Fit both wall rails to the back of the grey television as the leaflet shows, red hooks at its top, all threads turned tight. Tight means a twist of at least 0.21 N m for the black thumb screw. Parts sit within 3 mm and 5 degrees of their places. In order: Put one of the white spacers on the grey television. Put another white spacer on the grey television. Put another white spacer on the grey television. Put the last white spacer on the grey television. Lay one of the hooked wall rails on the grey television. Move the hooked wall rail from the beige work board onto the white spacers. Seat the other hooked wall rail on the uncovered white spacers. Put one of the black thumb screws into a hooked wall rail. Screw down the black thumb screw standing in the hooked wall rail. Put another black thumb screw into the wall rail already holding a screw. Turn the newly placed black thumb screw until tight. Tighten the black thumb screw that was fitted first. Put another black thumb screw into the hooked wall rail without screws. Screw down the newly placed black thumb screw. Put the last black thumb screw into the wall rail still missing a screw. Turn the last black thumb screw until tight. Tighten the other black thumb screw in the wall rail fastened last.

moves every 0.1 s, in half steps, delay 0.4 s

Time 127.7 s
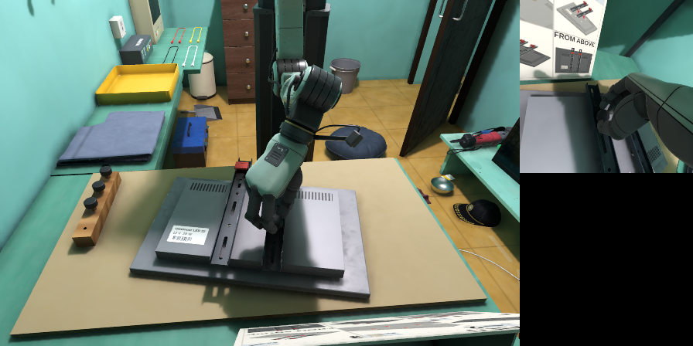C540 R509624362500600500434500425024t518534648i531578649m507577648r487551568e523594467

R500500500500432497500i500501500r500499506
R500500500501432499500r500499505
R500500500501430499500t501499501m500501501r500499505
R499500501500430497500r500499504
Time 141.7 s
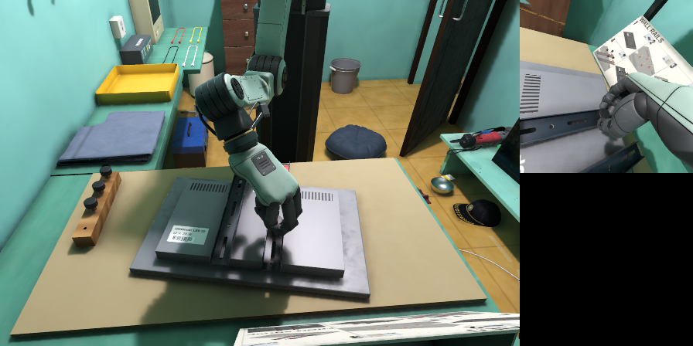C540 R508625362500600500564500423017t519538648i531576649m508574648r487548576e506590460

R501500499500570500500t503517495i499492498m500495498r500501497
R501500499501570501500t503516495r500501497
R501500499500570503500i499493498
R501500499499570501500t503515496m500496499r499502499
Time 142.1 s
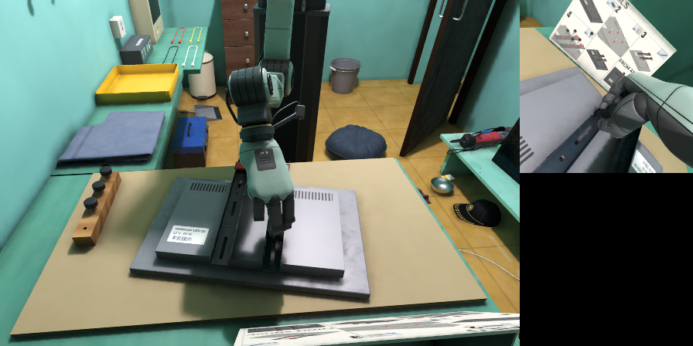C540 R509625362501600500514500401017t518538648i531575649m508574648r487549571e513596470

R501500499500572500500t503514496r499502499
R500500497501574501500i498494498
R501500496501576501500
R501500496501578501500t504513497m500497499
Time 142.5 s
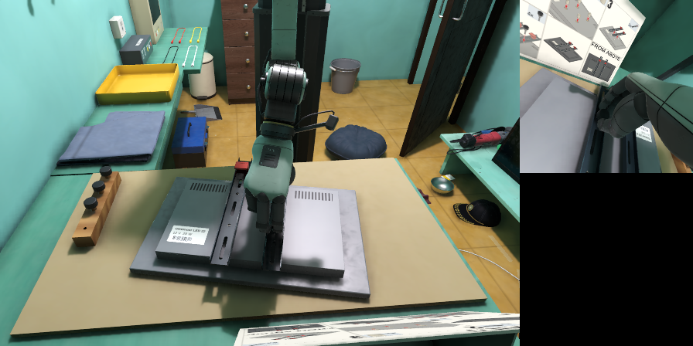C540 R509625362500600500463500407018t518538648i531575650m508574648r487550568e518597473

R500500497501580501500
R500500497501582501500t504514496
R500500497501580501500
R500498497500552503500t504513496
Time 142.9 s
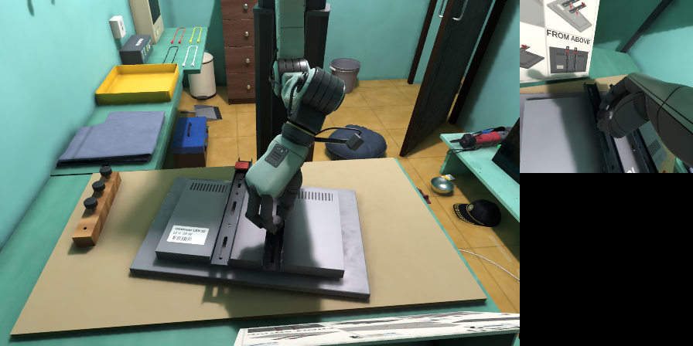C540 R509625362501600500419501441018t518537648i530575649m508574649r486552567e523594467

R499498499499520501500
R499498499
Rt504515496m500496498
Rt503512497i499494499m500497499
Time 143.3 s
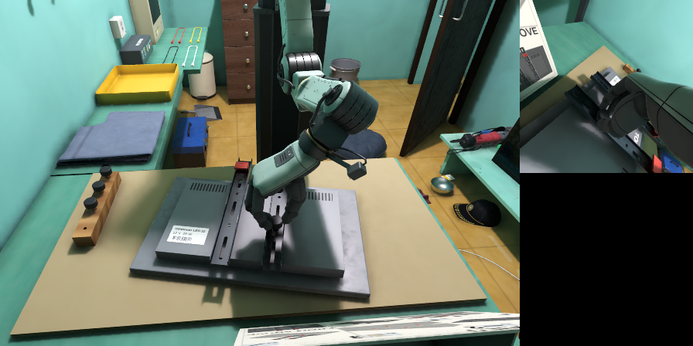C540 R509625362500600500400500495018t518537648i530575649m508574649r486552567e528586452

R499498499500494500500t501505499i500498500m500499500
R499498499500482500500t500499500i500500499m500501500
R499500499500458500500i500501500
R499500499500432500500i500501500m500501500
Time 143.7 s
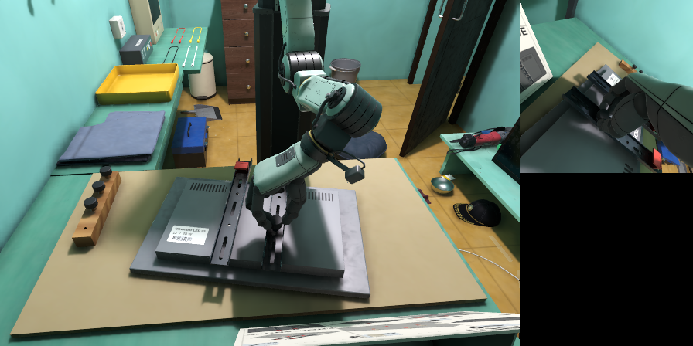C540 R509625362500600500400500499018t519537648i530575649m508574649r486552567e528584450

R500500500500422500500t500500499i500502500m500501500
R499500501500422500500t500498500i500503500m500503500
R499500501499424499500t500497500i500502500m500503500
R499500501499428499500m500502500
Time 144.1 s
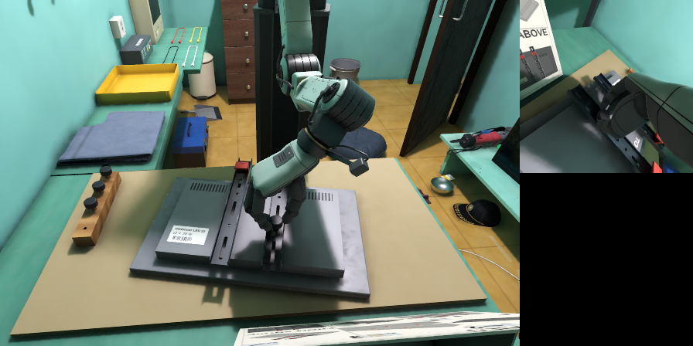C540 R509625362500600500403500475022t519535649i531576650m508575649r486552567e527587454

R499502501499430499500m500501500r500498504
R499502501499432499500i500501500m500501500r500499506
R499500499499432499500m500502500r500499506
R500500500499432499500i500501500m500502500r500499506
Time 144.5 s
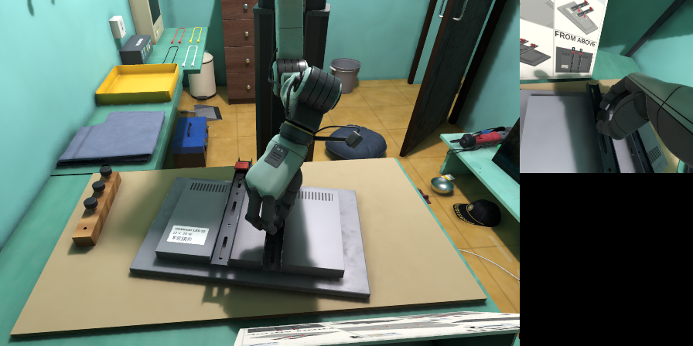C540 R509625362500600501434501425027t519533648i531579650m508578649r486552567e523594467

R499500501499432499500m500501501r501499505
R499502501501432499500r501498505
R499502499501430499500
R499500499500430497500
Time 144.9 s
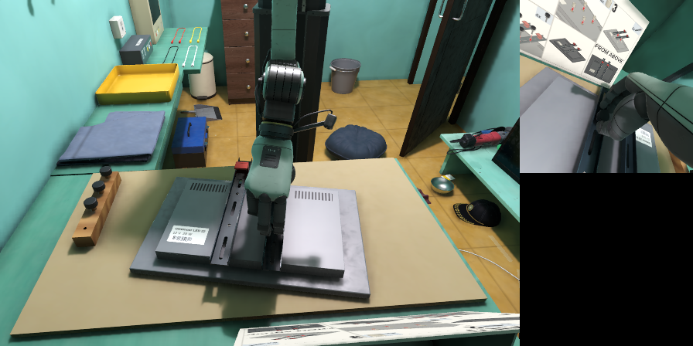C540 R509625362499600500481500402029t519532648i531580650m508580649r486550574e518597473

R499500499501428499500t501504500i500497500m500496500
R500500500501426499500i500496500m500495500
R500500500501430499500m500495500
R499498499501450499500t500499500i500501500m501500500
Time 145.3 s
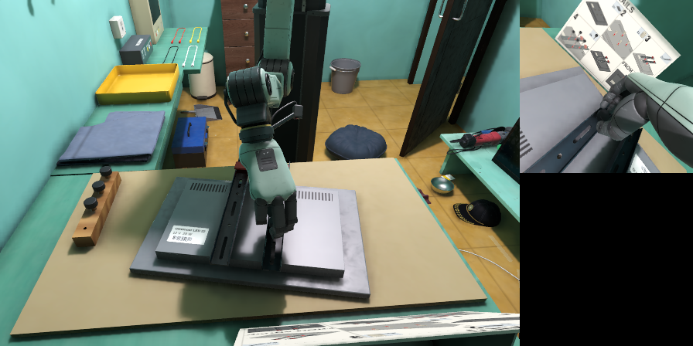C540 R509625362499600500533500406029t519532648i531580650m508581650r487548580e512595469

R500498500501476499500t501509498i499497499m500497498r500500499
R500500503501506499500t502521494i499491497m500491496r500500497
R501500501501532499500t503530489i498486496m499487494r500500496
R501500501500556500500t503527490r500500496
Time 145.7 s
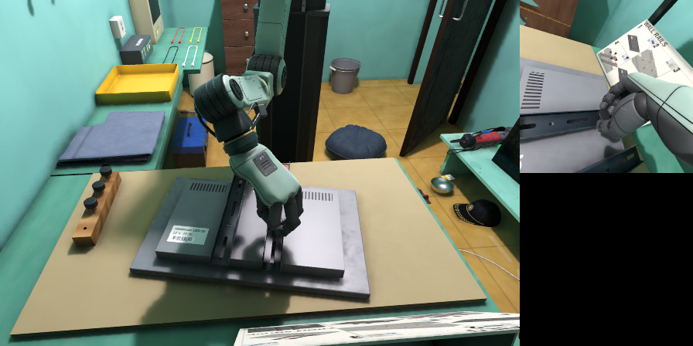C540 R509625362499600499576500435022t520535648i531577650m508576650r487548580e506589459

R503500500500570500500i498487496m499488495r500500496
R503500500500574500500t504524492m500489496r500500497
R503500500500574500500t504522493i499489497m500491497r500500497
R503500500501572501500t504520494i499490497m500492497r500501497
